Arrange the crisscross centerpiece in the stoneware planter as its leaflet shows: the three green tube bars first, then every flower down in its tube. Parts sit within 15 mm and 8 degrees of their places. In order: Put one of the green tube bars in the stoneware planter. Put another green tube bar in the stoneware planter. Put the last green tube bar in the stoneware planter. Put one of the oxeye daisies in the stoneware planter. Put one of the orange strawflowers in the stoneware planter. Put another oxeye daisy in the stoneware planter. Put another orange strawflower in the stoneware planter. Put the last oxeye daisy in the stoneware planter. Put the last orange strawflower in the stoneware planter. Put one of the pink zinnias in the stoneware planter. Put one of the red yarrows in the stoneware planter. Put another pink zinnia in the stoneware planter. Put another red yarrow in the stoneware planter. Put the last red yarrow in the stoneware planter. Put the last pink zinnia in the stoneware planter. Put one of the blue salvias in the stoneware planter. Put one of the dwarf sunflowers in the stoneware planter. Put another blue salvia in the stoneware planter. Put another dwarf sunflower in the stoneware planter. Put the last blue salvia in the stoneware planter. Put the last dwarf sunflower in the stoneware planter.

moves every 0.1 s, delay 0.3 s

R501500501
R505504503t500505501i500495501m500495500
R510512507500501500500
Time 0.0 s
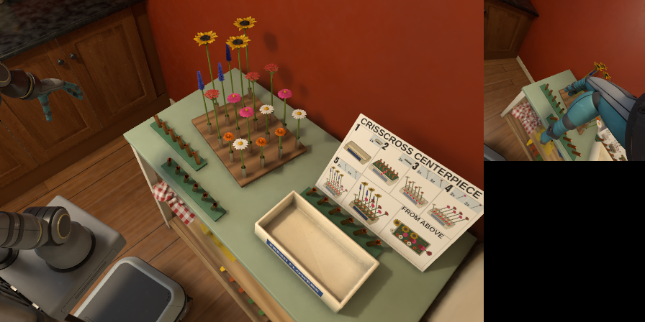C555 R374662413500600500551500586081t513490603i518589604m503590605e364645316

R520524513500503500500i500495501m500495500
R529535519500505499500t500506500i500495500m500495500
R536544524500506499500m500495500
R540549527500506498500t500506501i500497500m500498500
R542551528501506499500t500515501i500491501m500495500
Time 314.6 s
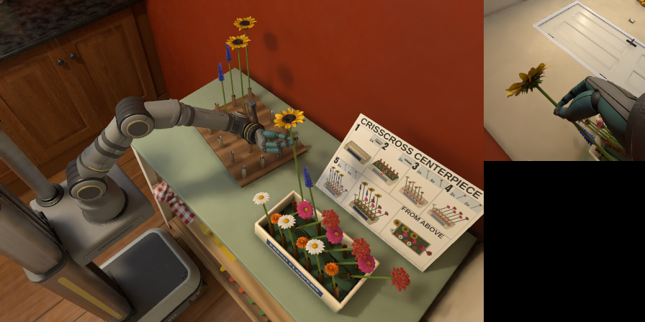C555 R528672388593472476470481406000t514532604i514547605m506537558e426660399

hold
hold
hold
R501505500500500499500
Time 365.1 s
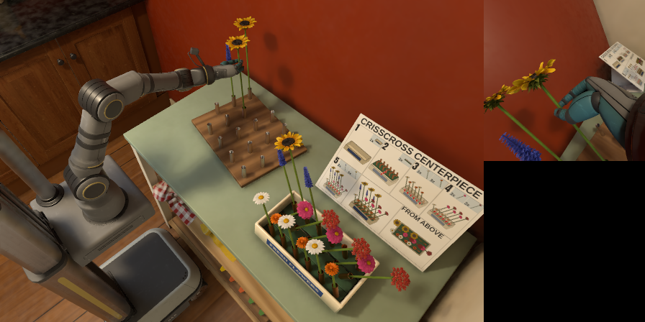C555 R492686491547522585588489454000t513531604i514545605m505537559e407648404

Rt500502501i500499501
hold
Rt500504500
R501503499i500498499
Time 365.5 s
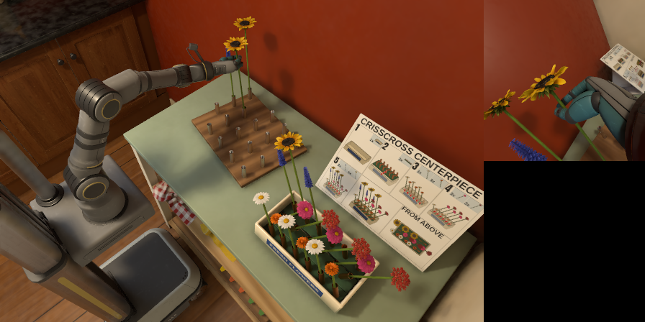C555 R492682491547522585588488454000t513531604i514543605m506537559e406648403

R500506499t500504498i500495498m500500499
R501510499i501495498m500500498
R501512499m500500498
R500511499t500502500i500499500m500500499
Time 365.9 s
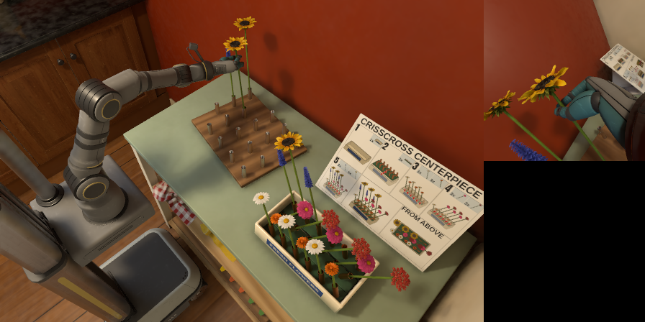C555 R492682491547522585588488454000t513533605i514543605m505537562e406648403

Rt500500501i499502500m500500502
Ri499502501m500500502
R500501500t500499500i499502501
Rt500498500i499503501
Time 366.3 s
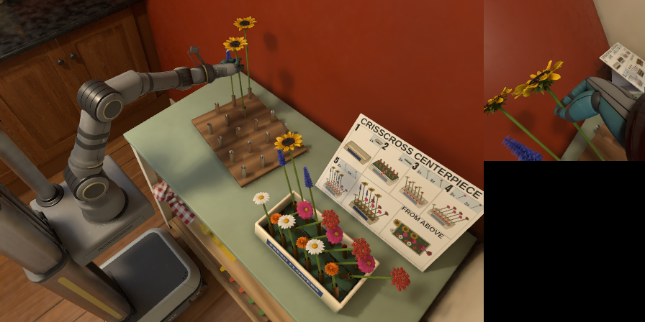C555 R493685491547522585588488454000t513532604i515541605m505537560e407648404

Rt500496499i499504500
Rt500491499i498515500
Rt500491499i499513499
Rt500495500i499508499
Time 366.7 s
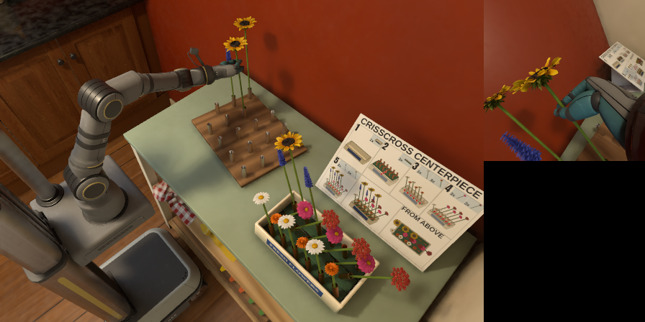C555 R492686491547522585588489454000t512531605i514544606m505537562e407648404

Ri500502500
hold
hold
R498500496
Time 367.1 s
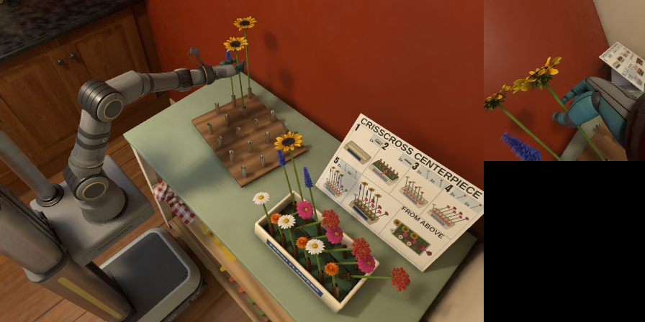C555 R492686491547522585588488454012t512522604i513556605m506537562e407649404

R495499490
R492499483
R489499478
R489500477
R489500478
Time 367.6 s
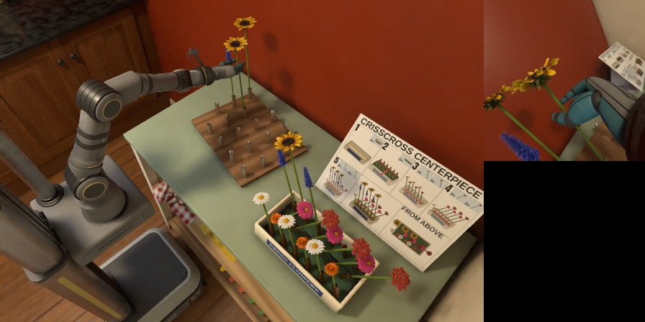C555 R491686489547522585588488454012t512522604i513557606m506537562e406648403

R492499484
R495499490
hold
hold
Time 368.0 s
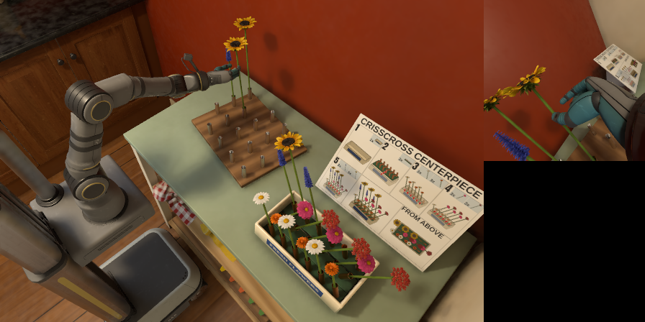C555 R488686483547522585588488454012t512522604i513557606m506537562e402645399

hold
R504501505502500499500
R507502510503500498500
R509503516504499498500
R510503517
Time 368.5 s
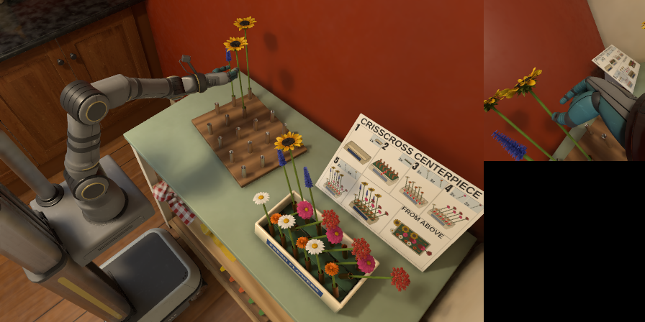C555 R487686481547522585588488454012t512522604i513557606m506537562e400644397

R509501517
R509501515501500499500
R506500511
hold
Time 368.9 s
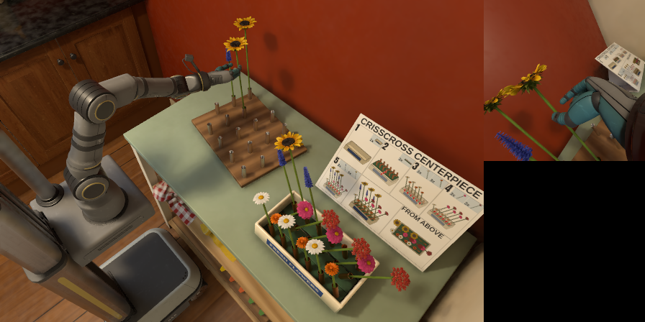C555 R489686486547518586588488454012t512522604i513557606m506537562e404646400

hold
Rt500503500i500496500
Rt500506500i500494500
Ri500494500
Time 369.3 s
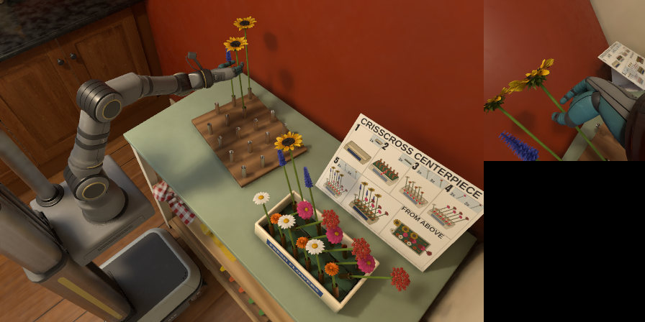C555 R491687489547517586588488454012t512522604i513557606m506537562e406648403

Rt500505500i501493500
Rt500504500
Rt500501500i500497499
Rt501504499i501494498m500500499
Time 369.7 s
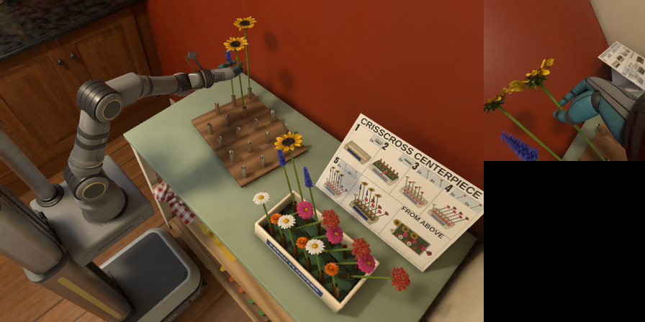C555 R491687489547517586588488454005t513527605i513552606m506537562e406648403

R500495500t501504499m500500497
R500491501t500504499
R499487501m500500497
R499486501
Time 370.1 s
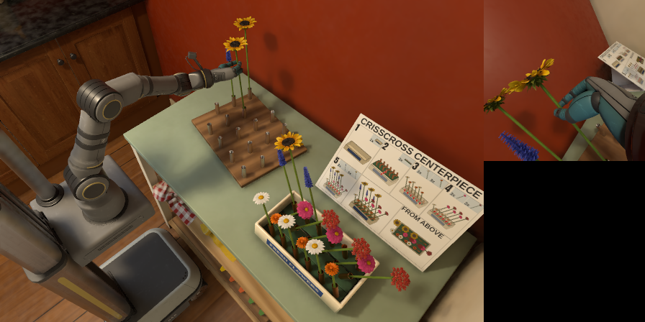C555 R491687489547517586588488454000t513531604i514546605m506537561e406648403

R499489500
Rt501501500m500500499
hold
hold
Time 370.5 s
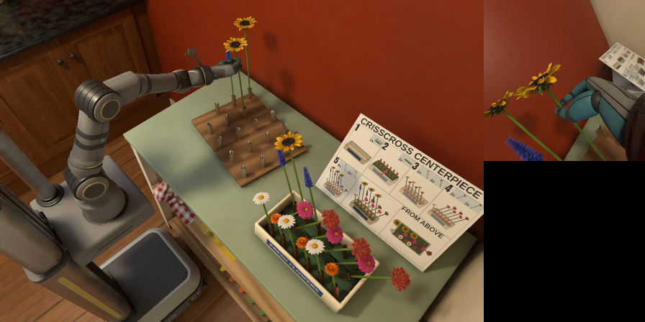C555 R491684489548517586588488454000t513533604i514545605m506537558e406647403

hold
R500503499t500501499
R500507499
R501511498
R501512498t500501500
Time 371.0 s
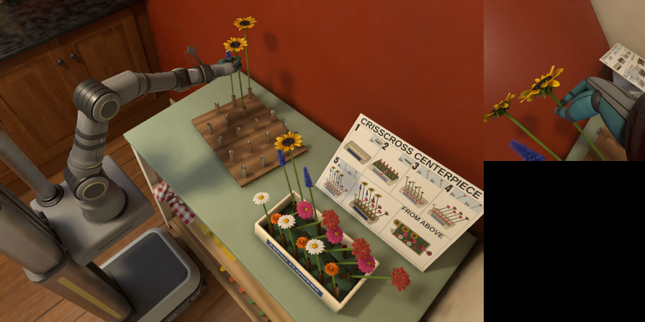C555 R491682490547517586588488454000t513533604i514545605m506537557e405647402

R501510499i500499500
R500506499t500499500i500501500
Rt500498500i500501500
Rt500497500i500502499
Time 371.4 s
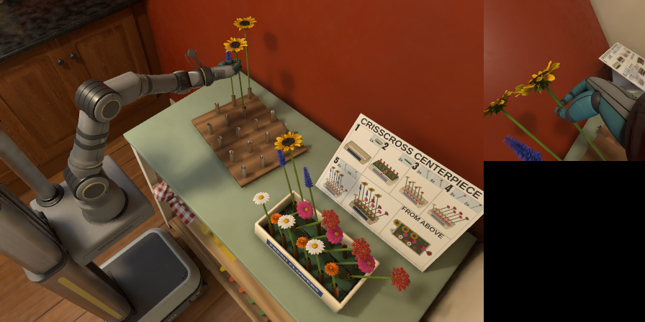C555 R491685489547517586588488454000t513533603i514545605m506537557e406648403

Rt500497500i500502499
Rt500494501i499506500m500500501
Rt500493500i499509500m500500502
Rt500494501
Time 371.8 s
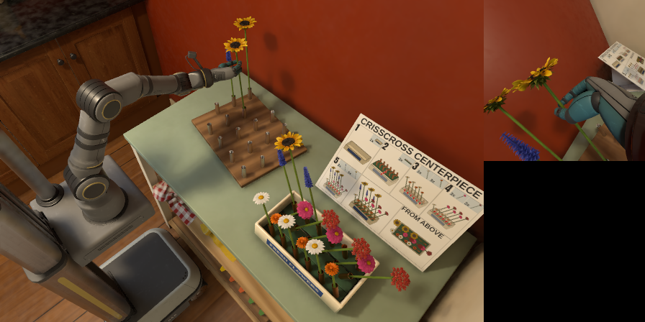C555 R491686489547517586588488454000t513532603i514548605m506537557e406648403

Ri500503500m500500502
R500499499t500498500m500500502
R498500494t500499500
R494500487t500499500m500500502
